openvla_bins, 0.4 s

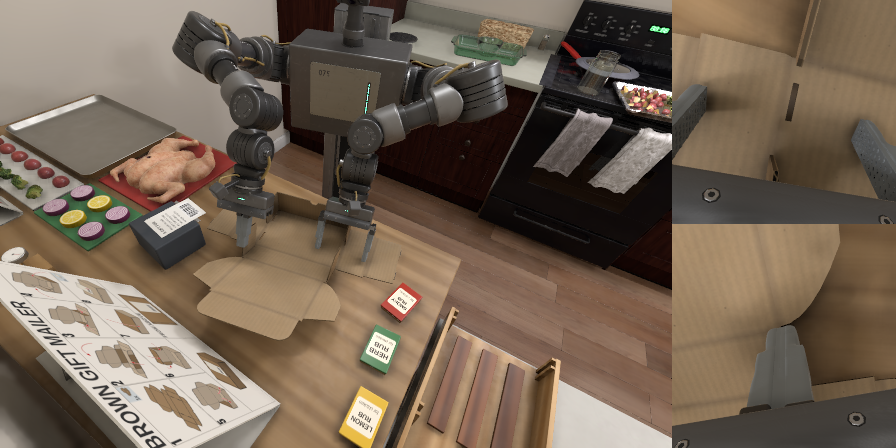R -212 38 748, -18 92 34, -96 -24 15, 0. L 13 64 817, -20 93 30, -95 -26 16, 109. Base. Camera 642, 6 -70 -71

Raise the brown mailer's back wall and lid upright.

138 103 144 106 123 131 0 128 128 128 128 128 128 253 128 128 128
